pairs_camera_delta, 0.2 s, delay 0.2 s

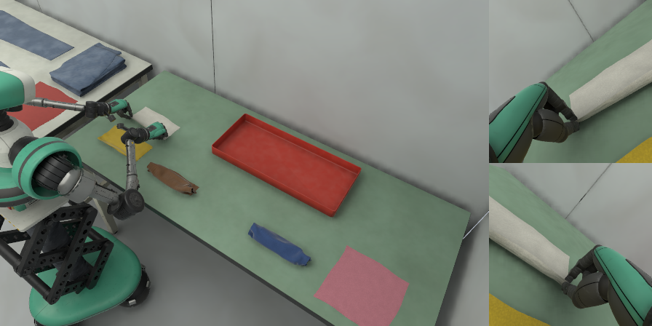R -389 -122 1750, 22 40 89, 57 -79 22, 0, tips 17 42 122, 16 56 125, 7 45 62, -10 43 56, -22 42 51. L -570 -234 1840, 21 41 88, -57 79 -23, 0, tips 15 -39 125, 16 -52 126, 6 -45 63, -10 -43 56, -22 -41 51. Base. Camera 1274, 3 -65 -76

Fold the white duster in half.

R: position x=-4 y=+3 z=-4 grip=+6 thumb thumb_x=-2 thumb_y=-15 thumb_z=+2 index index_x=-1 index_y=+11 index_z=+1 middle middle_x=-1 middle_y=+0 middle_z=+7 ring ring_x=+0 ring_y=-2 ring_z=+8 little little_x=+0 little_y=-1 little_z=+6 | L: position x=-4 y=+4 z=-3 grip=+4 thumb thumb_x=+0 thumb_y=+12 thumb_z=-1 index index_x=-2 index_y=-16 index_z=+0 middle middle_x=+0 middle_y=+3 middle_z=+9 ring ring_x=+0 ring_y=+3 ring_z=+7 little little_x=+1 little_y=+3 little_z=+6 | base forward=+0 left=+0 turn_left=+0.0
